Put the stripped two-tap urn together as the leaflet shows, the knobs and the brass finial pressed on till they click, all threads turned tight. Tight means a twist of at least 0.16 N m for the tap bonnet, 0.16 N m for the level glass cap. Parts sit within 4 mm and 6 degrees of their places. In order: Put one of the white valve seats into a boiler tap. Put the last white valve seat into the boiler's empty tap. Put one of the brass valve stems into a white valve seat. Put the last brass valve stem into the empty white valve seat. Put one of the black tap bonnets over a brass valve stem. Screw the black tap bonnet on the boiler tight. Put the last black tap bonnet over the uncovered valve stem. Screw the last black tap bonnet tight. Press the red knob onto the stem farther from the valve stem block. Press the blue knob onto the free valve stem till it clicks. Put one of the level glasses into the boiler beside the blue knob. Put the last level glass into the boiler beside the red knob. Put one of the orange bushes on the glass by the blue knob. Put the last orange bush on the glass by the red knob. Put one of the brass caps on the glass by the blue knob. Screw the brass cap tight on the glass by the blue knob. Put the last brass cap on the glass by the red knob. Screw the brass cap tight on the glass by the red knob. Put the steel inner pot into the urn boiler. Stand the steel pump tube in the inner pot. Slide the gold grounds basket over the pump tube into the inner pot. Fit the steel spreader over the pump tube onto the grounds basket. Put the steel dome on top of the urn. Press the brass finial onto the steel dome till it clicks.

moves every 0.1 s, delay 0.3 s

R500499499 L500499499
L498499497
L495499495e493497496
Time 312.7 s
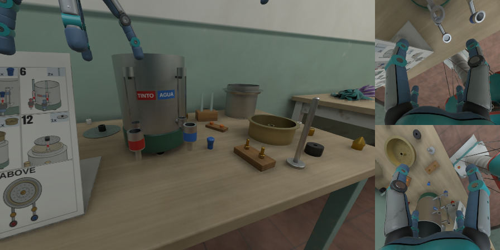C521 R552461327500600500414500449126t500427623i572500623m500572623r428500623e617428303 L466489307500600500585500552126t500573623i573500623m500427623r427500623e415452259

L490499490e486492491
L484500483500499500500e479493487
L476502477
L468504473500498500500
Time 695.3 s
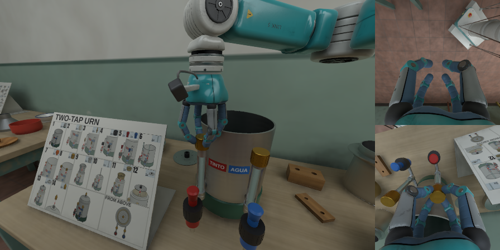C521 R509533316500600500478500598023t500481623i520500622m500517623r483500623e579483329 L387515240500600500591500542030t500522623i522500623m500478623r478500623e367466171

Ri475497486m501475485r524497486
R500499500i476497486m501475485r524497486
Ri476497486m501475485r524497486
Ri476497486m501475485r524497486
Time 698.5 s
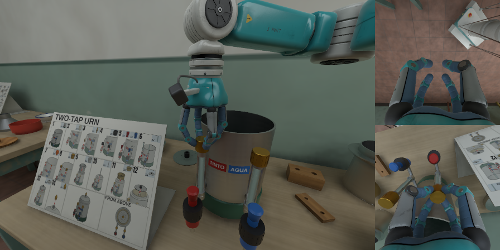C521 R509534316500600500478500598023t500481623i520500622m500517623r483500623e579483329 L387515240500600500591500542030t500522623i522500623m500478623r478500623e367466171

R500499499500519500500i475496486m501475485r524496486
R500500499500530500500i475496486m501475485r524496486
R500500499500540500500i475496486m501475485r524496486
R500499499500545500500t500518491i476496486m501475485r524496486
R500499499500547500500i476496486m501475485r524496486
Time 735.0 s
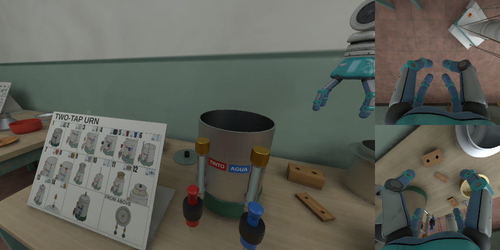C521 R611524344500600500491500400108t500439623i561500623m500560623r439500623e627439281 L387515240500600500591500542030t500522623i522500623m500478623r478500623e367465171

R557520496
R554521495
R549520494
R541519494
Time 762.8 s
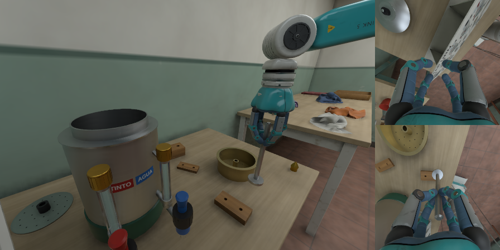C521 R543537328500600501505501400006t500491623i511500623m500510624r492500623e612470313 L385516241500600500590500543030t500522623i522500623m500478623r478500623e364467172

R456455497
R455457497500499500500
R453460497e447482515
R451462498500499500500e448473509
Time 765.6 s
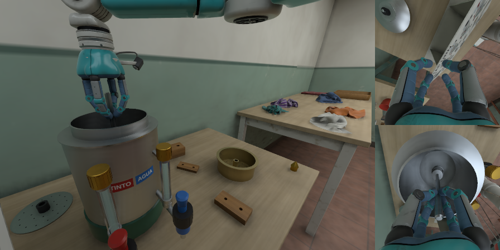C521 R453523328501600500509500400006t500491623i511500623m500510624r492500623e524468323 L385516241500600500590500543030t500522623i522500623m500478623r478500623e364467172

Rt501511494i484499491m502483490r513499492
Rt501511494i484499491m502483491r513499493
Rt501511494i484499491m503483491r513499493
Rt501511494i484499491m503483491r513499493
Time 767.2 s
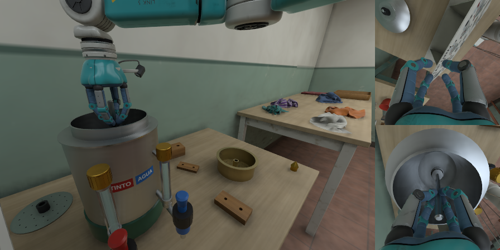C521 R453527329500600500509500400006t500491623i511500623m500510624r492500623e525470324 L385516241500600500590500543030t500522623i522500623m500478623r478500623e364467172

R501502499t501511494i484499491m503483491r513499493
R501502499t501511494i484499491m503483491r513499493
R500502500t501511494i484499491m503483490r513499492
R500502499t501511494i484499491m503483490r513499493
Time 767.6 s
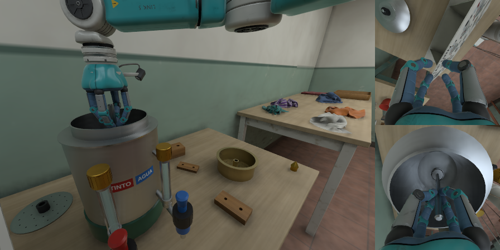C521 R453529329500600500509500400006t500491623i511500623m500510624r491500623e525471324 L385516241500600500590500543030t500522623i522500623m500478623r478500623e364467172

R501501499t501511494i484499491m503483490r513499493
R501501499t501511494i484499491m503483490r513499493
R501502500t501511494i484499491m503483490r513499492
R500502499t501511494i484499491m503483491r513499493
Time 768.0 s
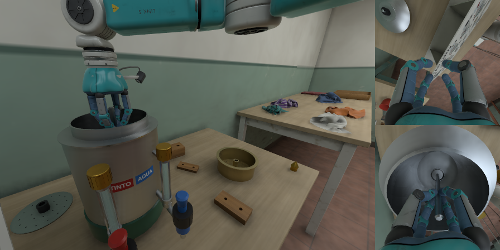C521 R453531329500600500509500400006t500491623i511500623m500510624r491500623e525472324 L385516241500600500590500543030t500522623i522500623m500478623r478500623e364467172

R500502499t501511494i484499491m503483491r513499493
Rt501511494i484499491m503483490r512499493
R501498499t501513493i482499490m503481489r515499491 B500500500
Rt501513492i481499489m503480488r516499490
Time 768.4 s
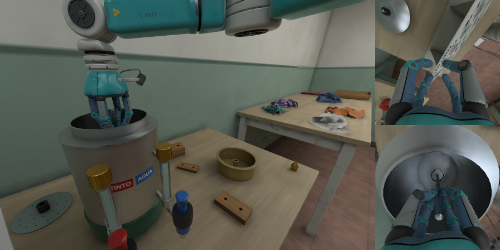C521 R453532329500600500509500400006t500491623i511500623m500510624r492500623e525473324 L385516241500600500590500543030t500522623i522500623m500478623r478500623e364467172

Rt501513492i481499489m503480488r515499490
Rt501513492i481499489m503480488r515499490
Rt501513493i481499489m503480488r515499491
Rt501513493i481499489m503480488r515499491
R500499500t501511494i484499491m502483490r513499493
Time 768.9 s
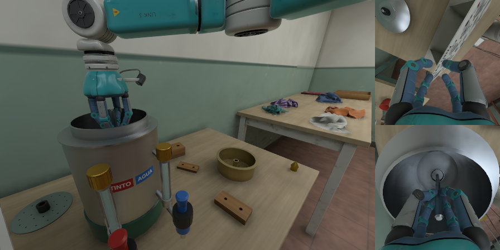C521 R453532328500600500509500400006t500491623i511500623m500510624r492500623e525473324 L385516241500600500590500543030t500522623i522500623m500478623r478500623e364467172

Rt500505497i493500496m501493496r506500497
Rt500499500i501500500m500501500r499500500
Rt500498500i502500500m500502500r498500500
Rt500497500i503500500m500503500r497500500
Rt500496500i504500500m500504500r496500500
Rt500493499i506500499m500507499r493500499
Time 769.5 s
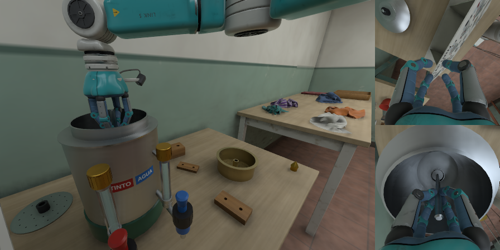C521 R453532329500600500509500400010t500489624i513500624m500512625r490500624e525473324 L385516241500600500590500543030t500522623i522500623m500478623r478500623e364467172

Rt500495500i503500500m500505499r494500500
Rt500497500i502500500
hold
hold
hold
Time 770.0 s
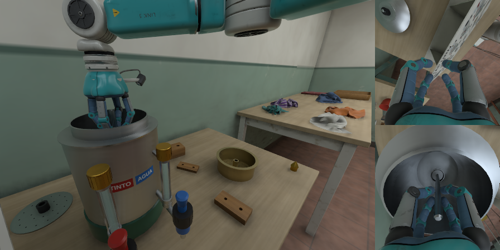C521 R453532329500600500509500400021t500483623i518500623m500517624r484500623e525473324 L385516241500600500590500543030t500522623i522500623m500478623r478500623e364467172

R501494499t500494500i506500500m500506500r493500500
R501487499t500485500i514500500m500514500r485500500
R500478499t500485500i515500500m500515500r485500500
R501470499
R501466500
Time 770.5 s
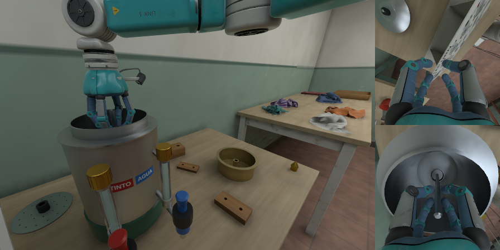C521 R453531329500600500509500400029t500479623i521500623m500521623r480500623e525472324 L385516241500600500590500543030t500522623i522500623m500478623r478500623e364467172

R502468501
R508473504
R515480509
R525487516
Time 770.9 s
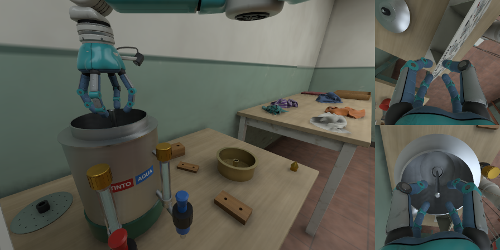C521 R453518329500600500509500400055t500466623i533500623m500534623r467500623e525466324 L385516241500600500590500543030t500522623i522500623m500478623r478500623e364467172

R533494521
R541503525500499500500
R547510527
R551517528
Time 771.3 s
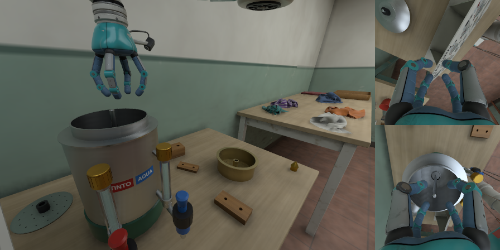C521 R461511334500600500509500400055t500466623i534500623m500534623r466500623e531462326 L385516241500600500590500543030t500522623i522500623m500478623r478500623e364467172

R551521527
R551525526500499500500
R550527525
R550530524500499500500
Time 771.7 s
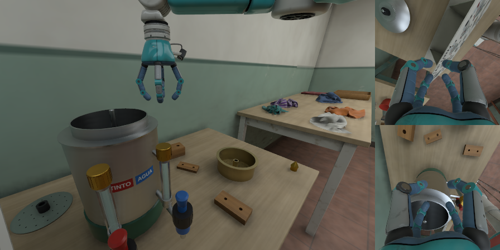C521 R482517346500600500510500400055t500466623i534500623m500534623r466500623e550464331 L385516241500600500590500543030t500522623i522500623m500478623r478500623e364467172

R549532522500499500500
R548534520500499500500
R547536520500499500500
R546537519
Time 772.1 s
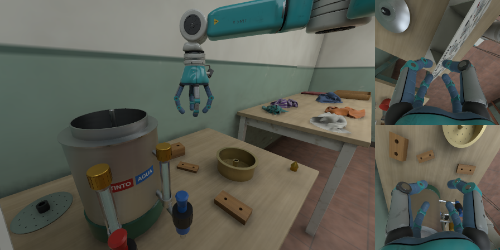C521 R505530357500600500511500401055t500466623i534500623m500534623r466500623e569470332 L385516241500600500590500543030t500522623i522500623m500478623r478500623e364467172

R546538518
R543539516
R540538514500499501500
R535534512
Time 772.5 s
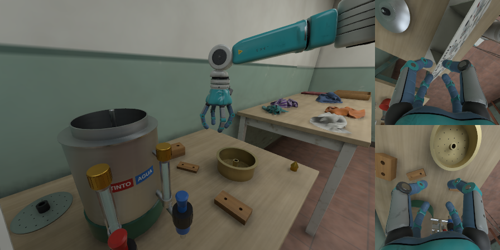C521 R525547366500600499513499401055t500466623i534500623m500534623r466500623e583476329 L385516241500600500590500543030t500522623i522500623m500478623r478500623e364467172

R529531509501500500500
R521526506
R514521503
R508514501
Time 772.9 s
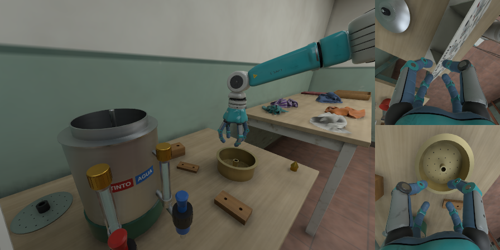C521 R542564372500600499514499401055t500466623i534500623m500534623r466500623e590483326 L385516241500600500590500543030t500522623i522500623m500478623r478500623e364467172

R503508500
R501504500
hold
hold
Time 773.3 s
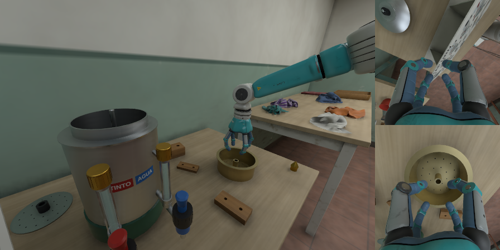C521 R548572374500600500514500401055t500466623i534500623m500534623r466500623e591488325 L385516241500600500590500543030t500522623i522500623m500478623r478500623e364467172

hold
R500498499
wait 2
R500502500t500505500i495500500m500495500r505500500
R500506500t500506500m500494500
R501512500t500506500i495500500r505500500
R502517501t500506500i495500500m500494500r506500500
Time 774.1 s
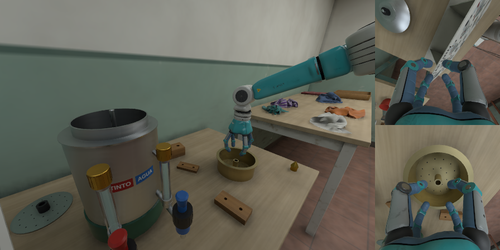C521 R548573374500600500514500401055t500466623i534500623m500534623r466500623e591488325 L385516241500600500590500543030t500522623i522500623m500478623r478500623e364467172

R502520500t500506500i495500500m500494500r505500500
R501520499t500506500i495500500m500494500r506500500
R501516500t500506500i495500500m500494500r506500500
R501512500t500506500i495500500m500494500r506500500
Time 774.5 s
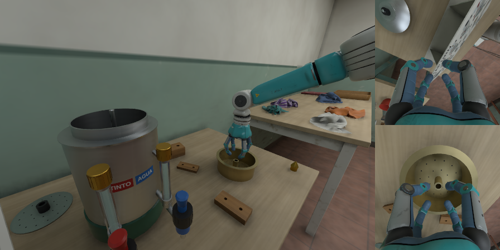C521 R548579374500600500514500401042t500473623i529500623m500528623r472500623e589492325 L385516241500600500590500543030t500522623i522500623m500478623r478500623e364467172

R500508499t500506500i494500500m500494500r506500500
R500505499t500506500i494500500m500494500r506500500
Rt500506500i494500500m500494500r506500500
Rt500502500i494500500m500494500r506500500
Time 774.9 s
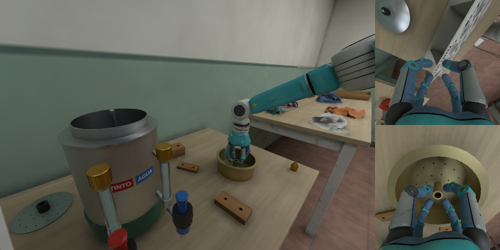C521 R548587375500600500514500401028t500480623i523500623m500521624r479500623e587497325 L385516241500600500590500543030t500522623i522500623m500478623r478500623e364467172

Rt500500499i494500499m500499499r506500499
Rt500508496i490500495m500488494r510500495
Rt500520488i475500483m500473482r525500483
Rt500529480i463500470m500462469r536500469
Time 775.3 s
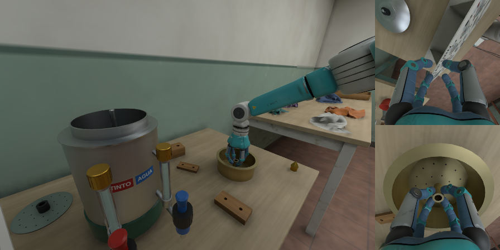C521 R548588374500600500514500401019t500485624i517500624m500517625r485500624e586498325 L385516241500600500590500543030t500522623i522500623m500478623r478500623e364467172

Rt500529478i461500466m500459464r537500466
Rr536500468
Rt500527480i461500466r535500470
Rm500460465
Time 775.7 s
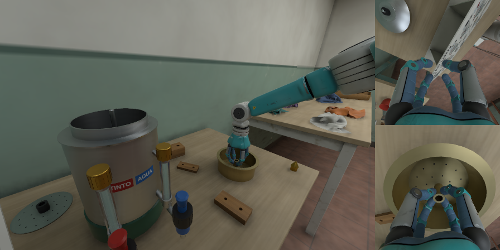C521 R548588374500600500514500401015t500488622i516500623m500516623r488500622e586498325 L385516241500600500590500543030t500522623i522500623m500478623r478500623e364467172

Rt500526480
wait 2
R500494500
R500488499
R499480499e505485502
R498474498
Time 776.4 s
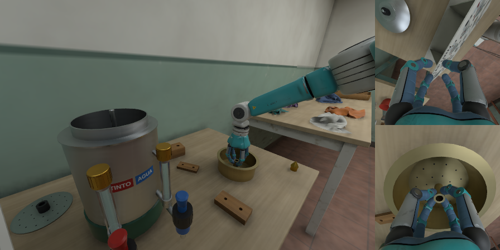C521 R548588374500600500514500401014t500489622i516500623m500516623r489500622e586498325 L385516241500600500590500543030t500522623i522500623m500478623r478500623e364467172

R493467494t500526481i461501465m501459465r534501471
R487461490
R481455487i461501465m501459464r534501471
R476450483499499500500i461501465m501459464r534501471
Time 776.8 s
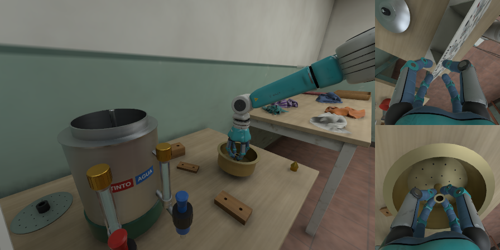C521 R547580374500600500514500401014t500489622i516500623m500516623r489500622e588492326 L385516241500600500590500543030t500522623i522500623m500478623r478500623e364467172

R473448481i461501465m501459464r534501471
R471448481i461501464m502459464r534502471
R469449481500499500500t501525481i461501464m502459464r534502471
R467451480t501525481i461502464m502459464r534502471
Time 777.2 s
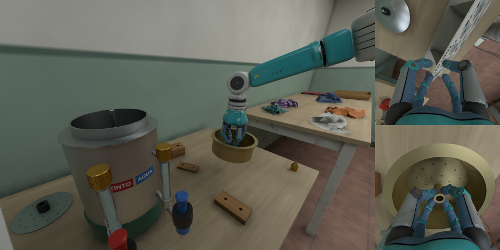C521 R536557366500600500514500401014t500489622i516500623m500516623r489500622e591479326 L385516241500600500590500543030t500522623i522500623m500478623r478500623e364467172

R464452479t501525481i461502465m502459464r534502471
R463454479t501525482i461502465m502459464r534502472
R461455479500499500500t501525482i461502465m502459464r534502472
R459458478t501525482i461502465m502459464r534502472e469482506
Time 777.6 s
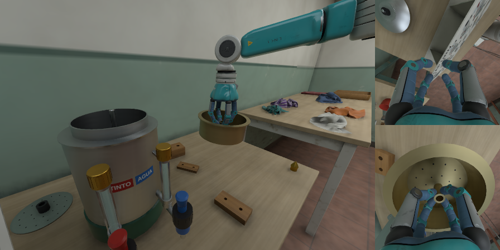C521 R524538359500600500515500401014t500489622i516500623m500516623r489500622e588473327 L385516241500600500590500543030t500522623i522500623m500478623r478500623e364467172

R457461478500499500500t501525482i460502464m502459464r534502472
R455462477500499500500t501525482i460502464m502459464r533502472
R453466477499499500500t501525482i461502464m502459464r533502472
R451470477t501525482i461502464m502459463r533502472
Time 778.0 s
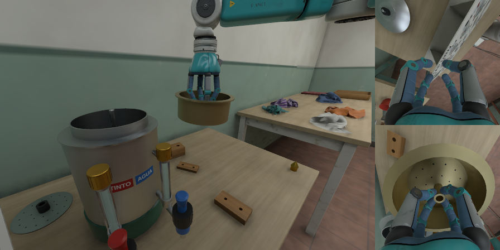C521 R505519350500600500516500401014t500489622i516500623m500516623r489500622e577465330 L385516241500600500590500543030t500522623i522500623m500478623r478500623e364467172

R451475478500499500500t501525482i461502464m502459463r533502472
R452480479t501525482i460502464m502459463r533503472
R453486480t501525482i461502464m502459463r533503472
R454491481t501525482i461502464m502459463r533503472
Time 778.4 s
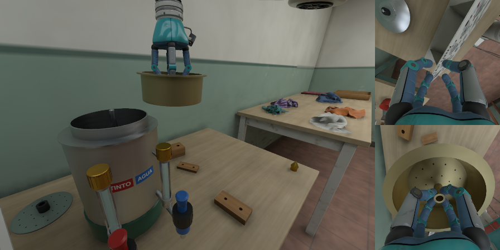C521 R484506340500600499517499402014t500489622i516500623m500516623r489500622e558459331 L385516241500600500590500543030t500522623i522500623m500478623r478500623e364467172

R458497483t501525483i461502464m502459463r533503473
R465502486t501524483i460502464m502459463r533503473
R475506491t501524483i460502464m503459463r533503473
R484508494t501525483i461502464m503459463r533503473
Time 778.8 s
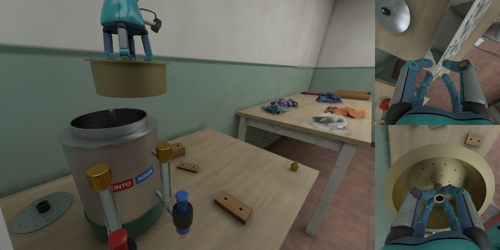C521 R463501332500600499518499402014t500489622i516500623m500516623r489500622e537456327 L385516241500600500590500543030t500522623i522500623m500478623r478500623e364467172

R492508496t501524483i461503464m503459463r533503473
R498506498t501524483i460503464m503459463r533503474
R501503499t501524482i460503463m503459462r532503473
Rt501524482i460503463m503459462r533503473
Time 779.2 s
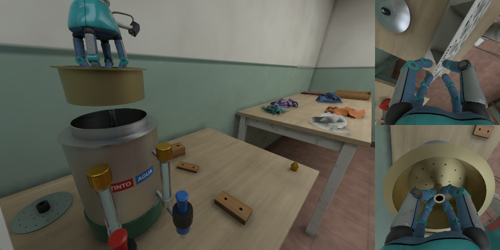C521 R453505329500600500518500402014t500489622i516500623m500516623r489500622e524458322 L385516241500600500590500543030t500522623i522500623m500478623r478500623e364467172

Rt501524483i460503463m503459462r533503473
Rt501524483i461503463m503459462r532503473
Rt501524483i461503463m503459462r532503473
Rt501524483i460503463m503459462r532503474
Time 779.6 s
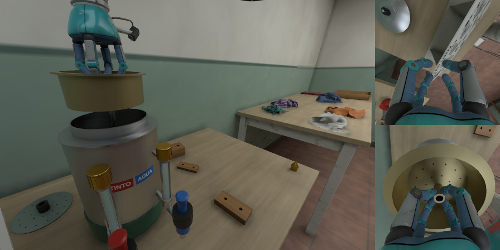C521 R453506329500600500518500402014t500489622i516500623m500516623r488500622e525459322 L385516241500600500590500543030t500522623i522500623m500478623r478500623e364467172

Rt501524483i461503464m503459462r532503474
Rt501524483i461503463m503459462r532504474
Rt501524483i461503463m503459462r532504474
R500500500499500499500t501524483i461503463m503459462r532504474
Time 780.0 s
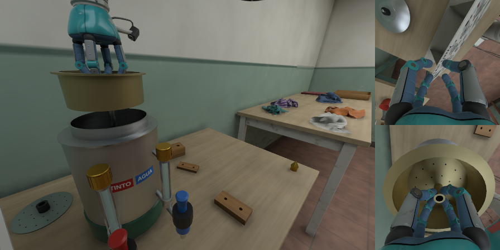C521 R453506329500600500518500402014t500489622i516500623m500516623r488500622e525459322 L385516241500600500590500543030t500522623i522500623m500478623r478500623e364467172

R499503500499500498500t501524484i461503464m503459462r532504475
R499504500498500497500t501523484i461503464m503459462r532504475
R500504501498500497500t501523484i461503464m503459462r532504475
R500504500t501524484i461503464m503459462r532504475
